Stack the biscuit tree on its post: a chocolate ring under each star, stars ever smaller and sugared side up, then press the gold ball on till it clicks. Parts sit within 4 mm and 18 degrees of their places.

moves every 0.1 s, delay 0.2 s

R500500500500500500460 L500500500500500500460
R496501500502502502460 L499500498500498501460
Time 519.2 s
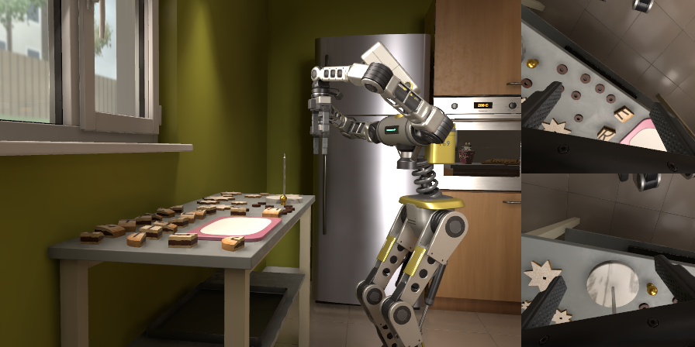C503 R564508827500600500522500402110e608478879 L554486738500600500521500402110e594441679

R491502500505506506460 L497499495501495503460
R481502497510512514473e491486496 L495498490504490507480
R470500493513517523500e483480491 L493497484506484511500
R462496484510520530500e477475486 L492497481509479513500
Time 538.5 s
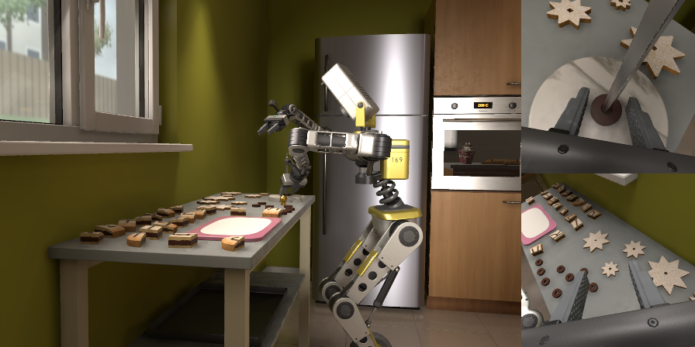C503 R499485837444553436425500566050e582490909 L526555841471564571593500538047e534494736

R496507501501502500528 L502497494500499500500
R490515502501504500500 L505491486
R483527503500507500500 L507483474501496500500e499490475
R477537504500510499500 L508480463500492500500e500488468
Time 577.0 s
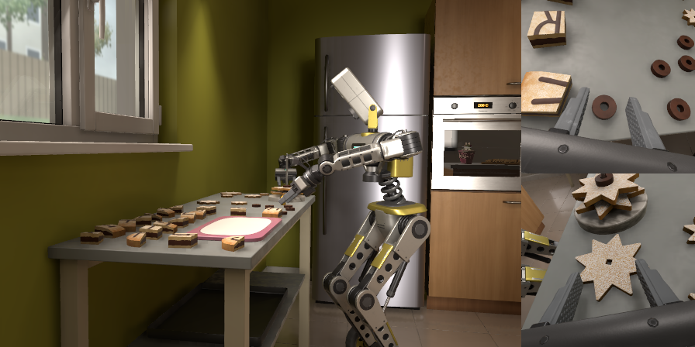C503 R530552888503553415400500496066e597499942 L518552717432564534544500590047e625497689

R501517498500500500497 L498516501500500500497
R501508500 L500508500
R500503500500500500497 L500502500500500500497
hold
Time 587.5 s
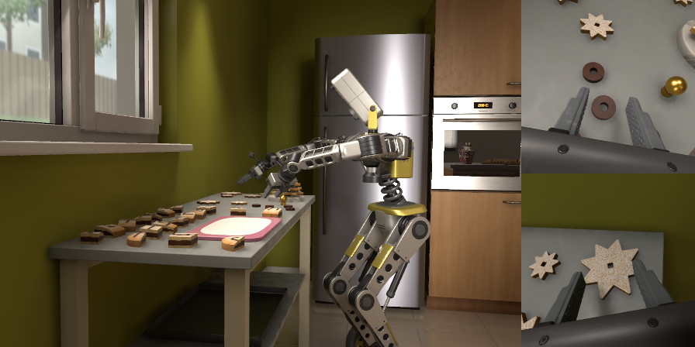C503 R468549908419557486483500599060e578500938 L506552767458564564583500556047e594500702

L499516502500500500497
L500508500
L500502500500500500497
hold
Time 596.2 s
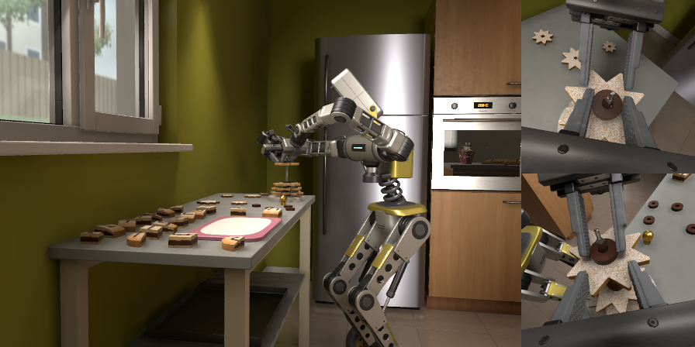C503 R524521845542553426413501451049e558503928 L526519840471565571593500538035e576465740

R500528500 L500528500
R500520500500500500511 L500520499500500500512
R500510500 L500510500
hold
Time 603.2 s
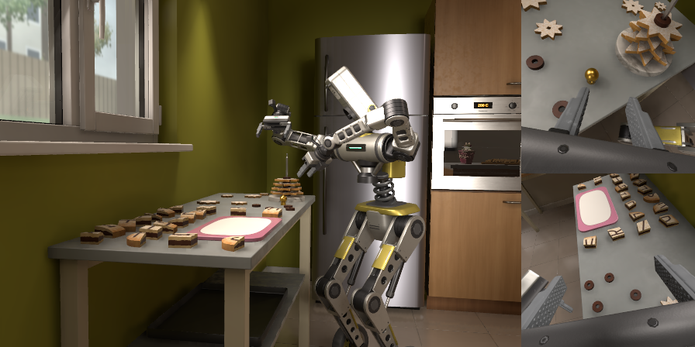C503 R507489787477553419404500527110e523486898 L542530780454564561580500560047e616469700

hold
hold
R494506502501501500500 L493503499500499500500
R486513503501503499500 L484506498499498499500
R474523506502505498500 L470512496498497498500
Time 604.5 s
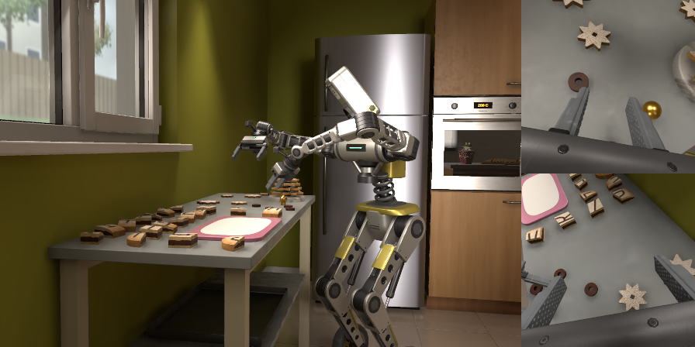C503 R478516794464563432412500547110e522493899 L506544776451572549570500571047e593480711

R460537510504509497500 L478508497
R460535510504508497500 L490503498499499500500
R461536510504508497500 L497501499
R462535509504508498500
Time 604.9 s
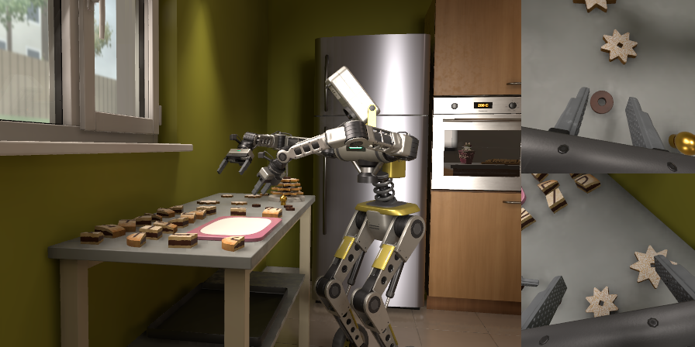C503 R460531799458569440418501558110e519494895 L494549775450574545566499575047e584487719

R464533509504508498500
R472525507503506498500
R482516504501504499500
R491507502
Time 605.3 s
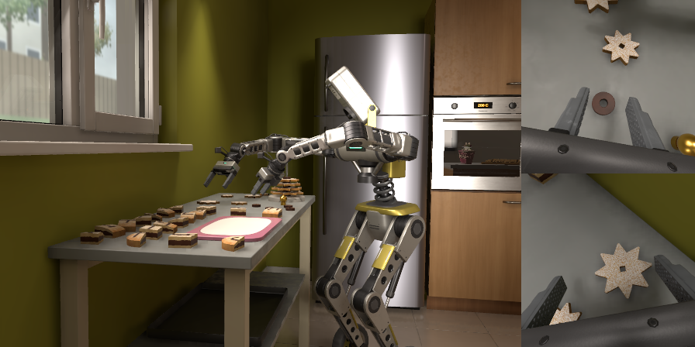C503 R444546803455574450425500566110e515497887 L493549774450574544566500575047e583488720

R497502501500501500500
hold
hold
hold
R499505498 L498505501
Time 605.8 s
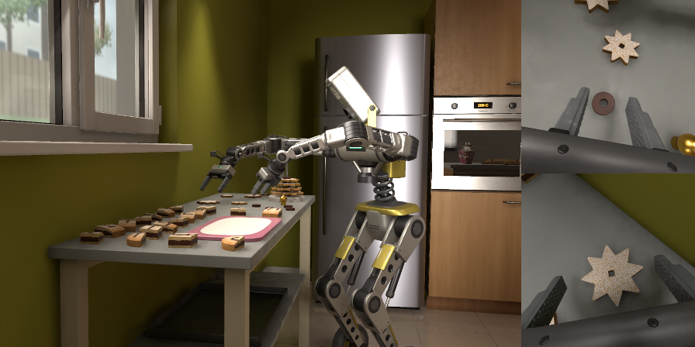C503 R441549804454574451427500569110e513498884 L493549774450574544566500575047e583488720

R497511496 L497512502
R494521493 L495522504
R493527492501500500497 L494527505500500500497
R495524495e495505488 L496524503
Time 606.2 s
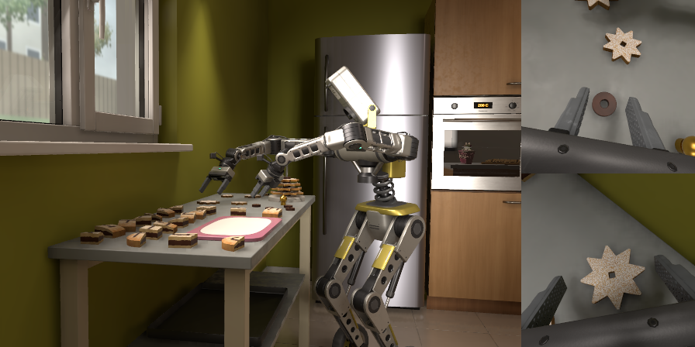C503 R440552802454574451427500569110e513499883 L492552775450574544566500575047e582489720

R498516498500500500497 L499516501500499500497
R500507499 L500507500
R500503500500500500497 L500502500500500500497
hold
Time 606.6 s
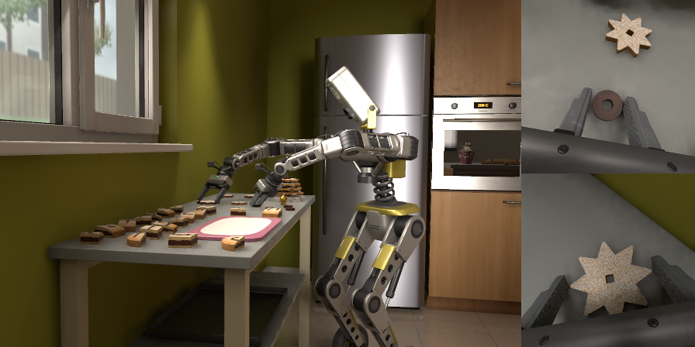C503 R439561801454575451427500568104e511501878 L491561776450574544566500575041e580496723

R500500501500500500497 L500501500500500500497
hold
R500500500500500500497 L500501500500500500497
R500498500 L500500500
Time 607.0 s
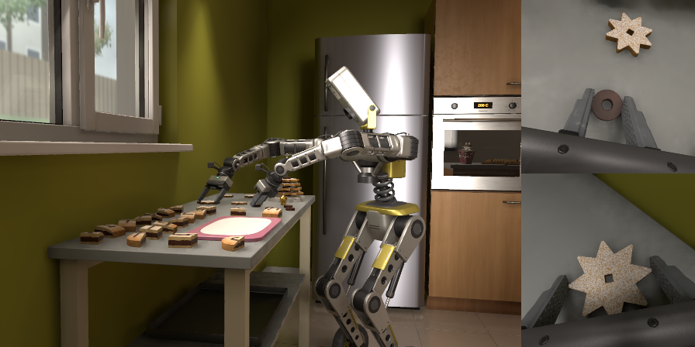C503 R439561801454575451427500568100e511502878 L491561776450574544566500575035e580496723

R502492502 L500495500
R507484504500499500500 L500487500500500500497
R516472504500498500500 L500475500
R524461502500496500500 L500466500
R532459497500494500500 L500461500
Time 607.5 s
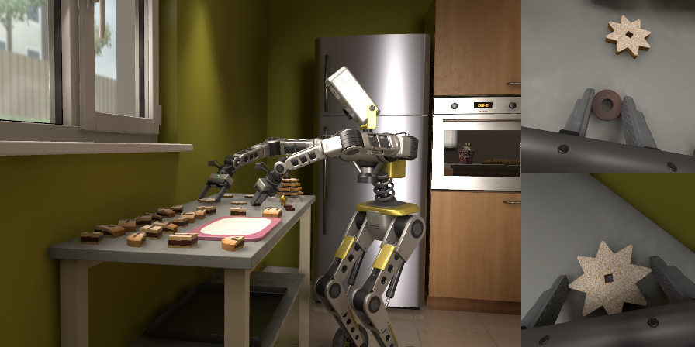C503 R440558802455575451427500568100e512501881 L491559776450574544566500575035e580495722

R537461493500493500500 L500463500e504477501
R538462491500492500500 L500472500
R539463490500492500500 L500483500
R540463490500492500500 L500492500
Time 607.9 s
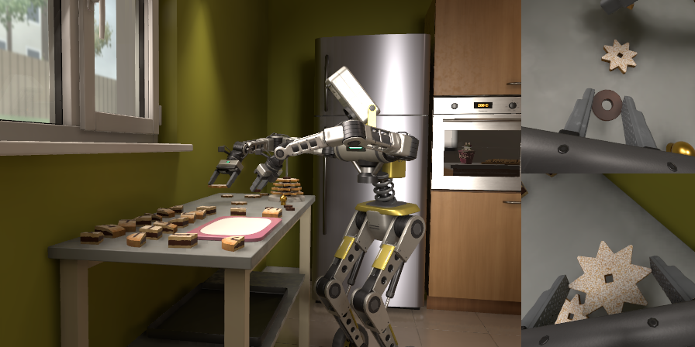C503 R453542801458574448422500562100e516496889 L491544776449574544566500575035e582486722

R539463490500492499500
R539463490500491499500e504488504
R539463490500491500500e503486501
R540463490500492500500
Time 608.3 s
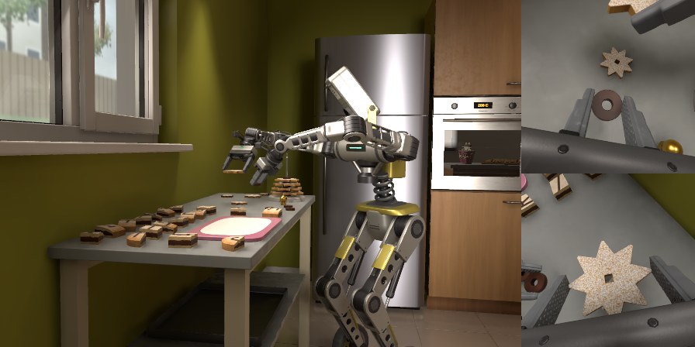C503 R470525796465574443415500553100e518492893 L491539776450574544566500575035e583483722

R540463490500492499500
R539463490500492499500
R539463490500492500500
R538463490500492500500
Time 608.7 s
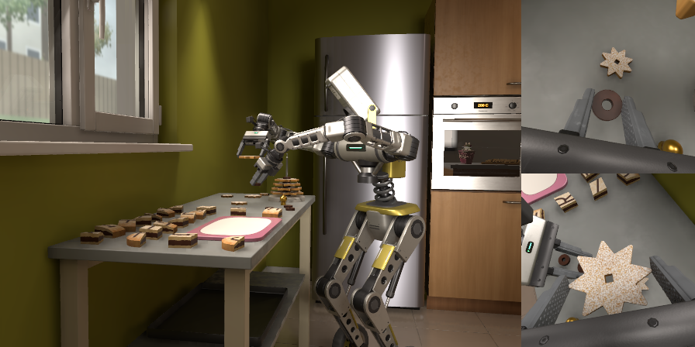C503 R487509792472574439409500542100e519487893 L491539776450574544566500575035e583483722

R536466491500492500500
R527474493500494500500
R517484496500496500500
R508492498e502492498
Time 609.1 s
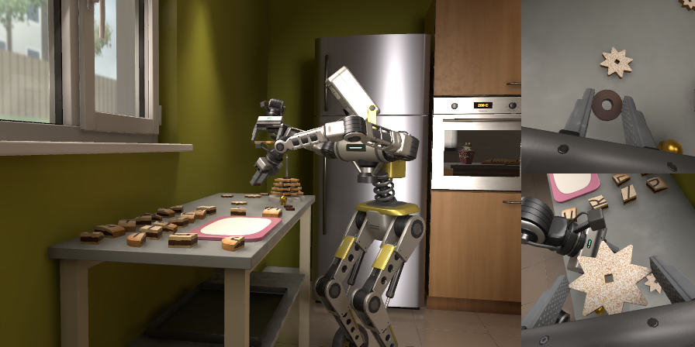C503 R503493788479574437405500531100e519480889 L491539776450574544566500575035e583483722

hold
hold
hold
hold
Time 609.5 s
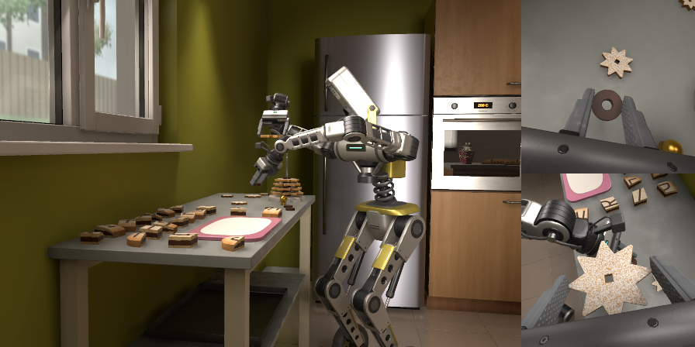C503 R508489787481574436404500527100e519477888 L491539776450574544566500575035e583483722

R500500500
B496500500
B485500499
B470500499
B456500499
B446500499
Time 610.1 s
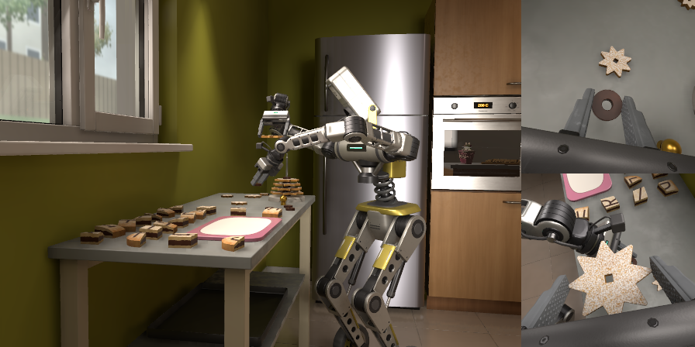C503 R509489788482575436404500528100e521477889 L493539777450574544566500575035e585483723

B443500498
B445500498
B452500498
B463500499
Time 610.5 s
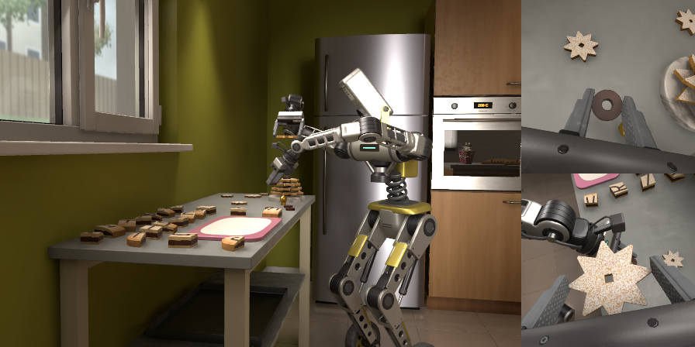C503 R527489801481574436404500528100e539477902 L511539790450574544566500575035e602483736

B478500500
hold
hold
hold
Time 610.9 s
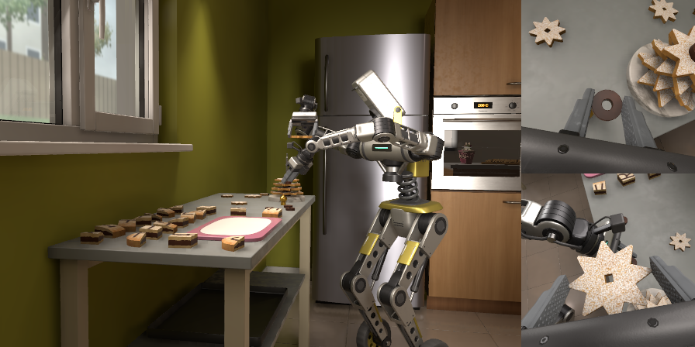C503 R542489811481574436404499528100e554477912 L525539800450574544566500575035e616483745

hold
hold
hold
R496502505
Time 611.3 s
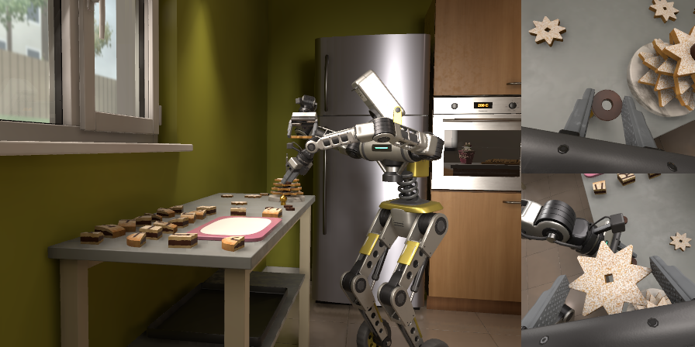C503 R541489810481574436404500528100e553477911 L524539799450574545566500575035e616483745

R491504512
R483507523
R477509532
R474511537
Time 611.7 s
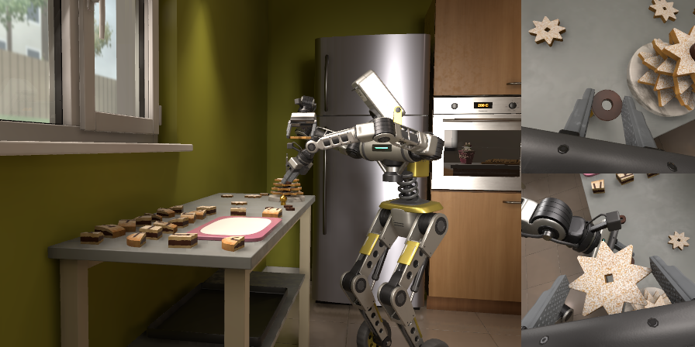C503 R539490812481574436404500528100e554479913 L524539799450574545566500575035e616483745

R472511539
R471512539
R472512539500499499500
R472512539
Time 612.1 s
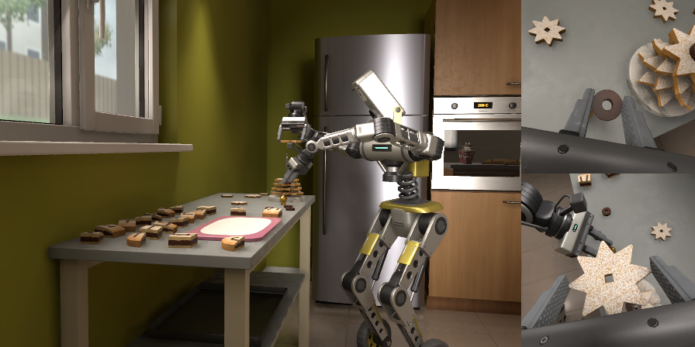C503 R528494828481574436404500528100e559487923 L524539799450574545566500575035e616483745

R472511538
R473511537
R475511534
R481508526
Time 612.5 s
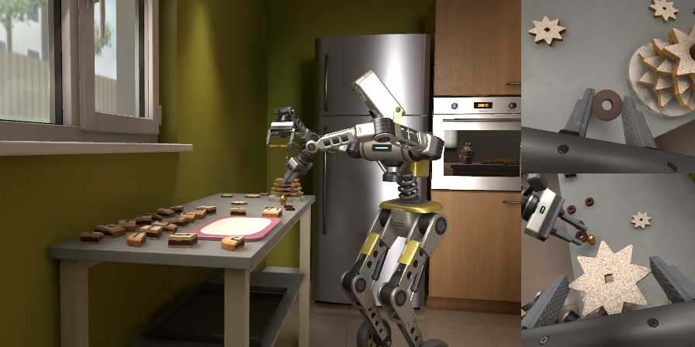C503 R516499845482574435404501527100e564493930 L524539799450574545566500575035e616483745

R488505516
R494502508
hold
hold
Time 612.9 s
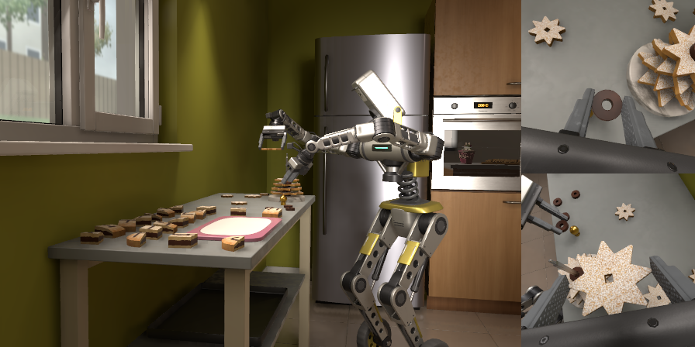C503 R508503856482574435404501527100e566496933 L524539799450574545566500575035e616483745

hold
hold
hold
R500499499
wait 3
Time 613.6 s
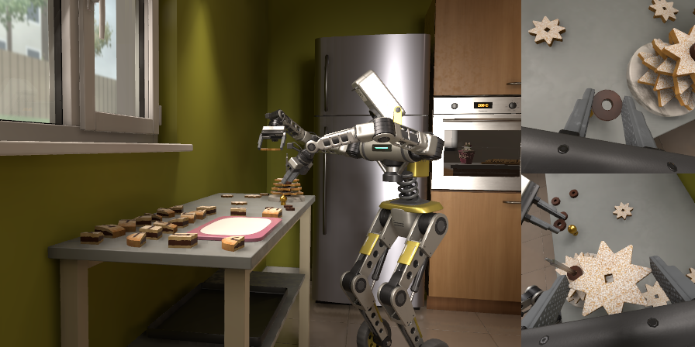C503 R508503857482574436404501527100e566496933 L524539799450574545566500575035e616483745

R505500495
R511500488500500501500
R521500479
R529500472
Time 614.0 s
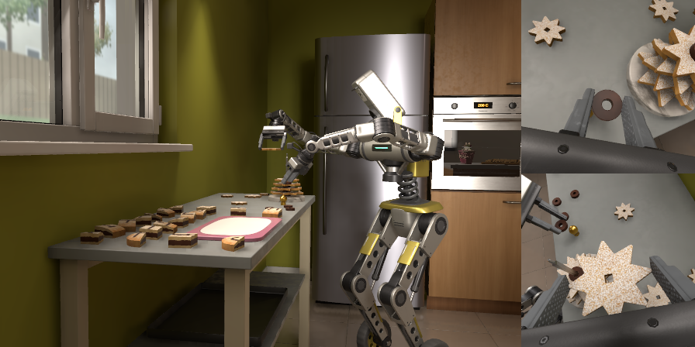C503 R509503855482574436404500527100e566496933 L524539799450574545566500575035e616483745

R533500468
R531501469
R524502476
R516505485
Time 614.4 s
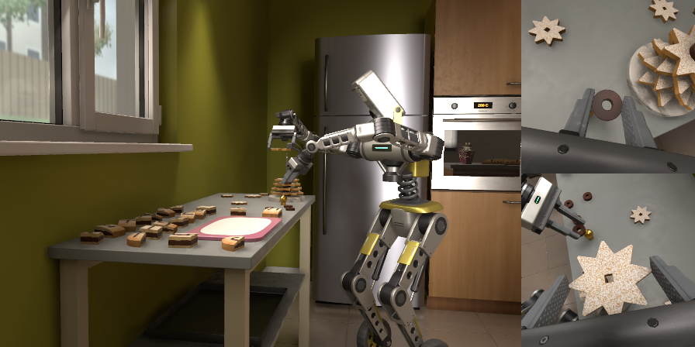C503 R521503843481574436404499527100e566495932 L524539799450574545566500575035e616483745

R508508493
R502511498
R499512500
R499513501
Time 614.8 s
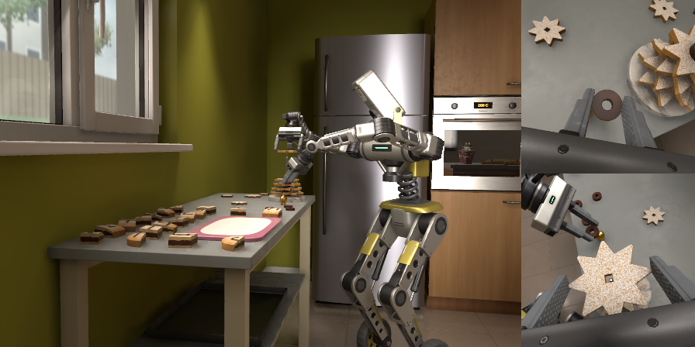C503 R527506837481574436404500527100e565495931 L524539799450574545566500575035e616483745

R500513500
R501514500
R500522500
R500531500
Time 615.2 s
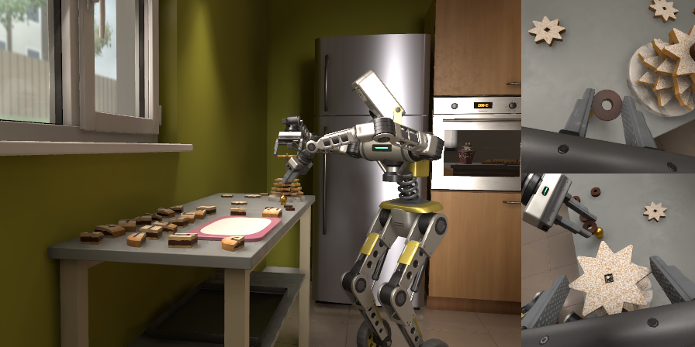C503 R527511837482574436404500527100e566496933 L524539799450574545566500575035e616483745

R500538500
R500541501
R500533500
R500521500500500500510
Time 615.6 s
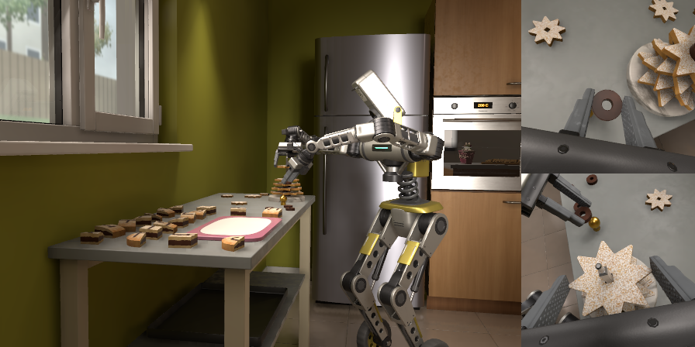C503 R527525837482574436404500527100e569499935 L524539799450574545566500575035e616483745

R500510500
hold
hold
R500500500
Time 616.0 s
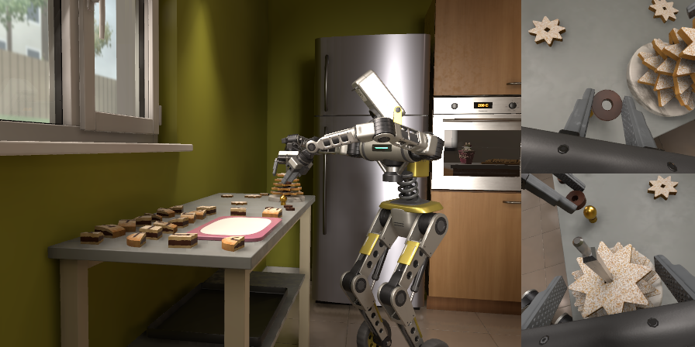C503 R527533837482574436404500527110e570500936 L524539799450574545566500575035e616483745

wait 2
R501496507 L502495504
R500491516500499500497 L503488510500501500500
R493485529499496500500 L506478519500502500500
R483484538498492500497 L509470526500503500500
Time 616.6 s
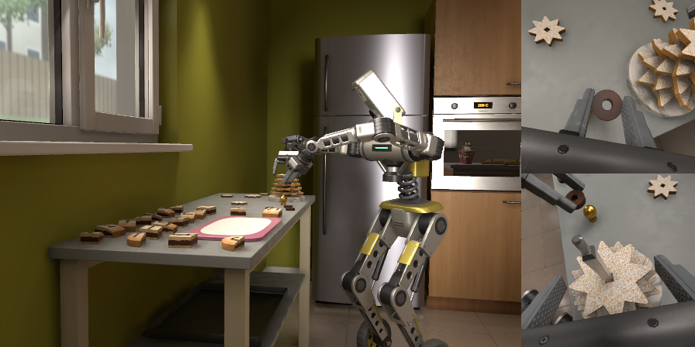C503 R527533838482575436404500527110e571500937 L525538800450574545566500575035e616482745

R471488537496489501500 L511465531500503500500
R461496532496487501497 L511463532500503500500
R457507528496486500500 L510463531500503500500
R458516526496486500497 L510463531500503500500
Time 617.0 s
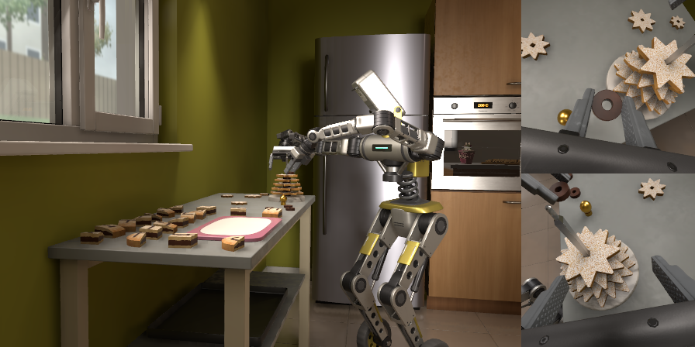C503 R520527852488572432402500517104e576501940 L528526810451574546569500572035e616474749

R461525524497487501500 L510464531500503500500
R464532522497488501500 L510467529500503500500
R467533520497490500500 L507476520500502500500
R470532518498491500500 L504485512500502500500
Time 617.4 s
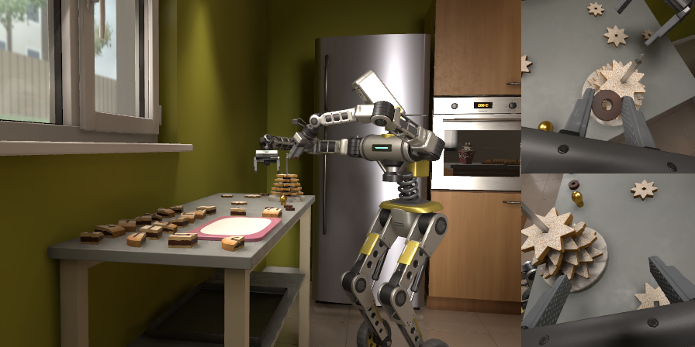C503 R502533864503568426400500497098e567500933 L533510824453574548572500569035e617466756

R476526515499493501500 L502493506
R482520511499495501500 L501497503
R489511507
R495505503500499500500
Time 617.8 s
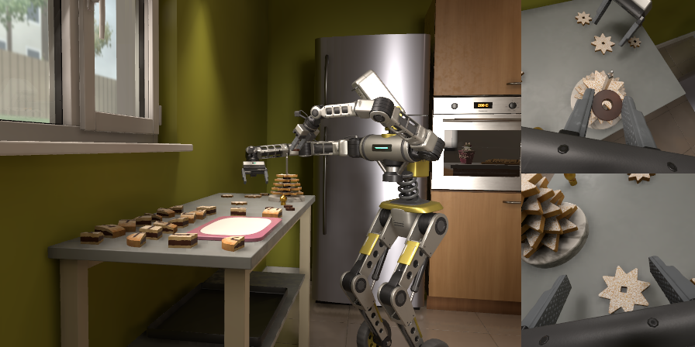C503 R490546871513565425402500482098e554503920 L535503830455574549574500567035e618462759

hold
R500500500
hold
hold
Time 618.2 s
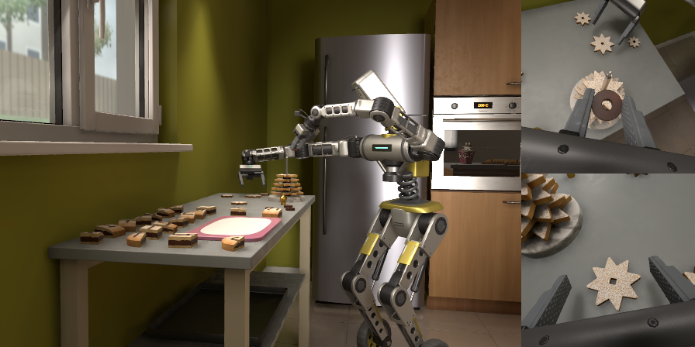C503 R487549873515564425402500480098e550505913 L535503830455574549574500567035e618462760

hold
hold
L499500499
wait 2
R500501500 L500500501
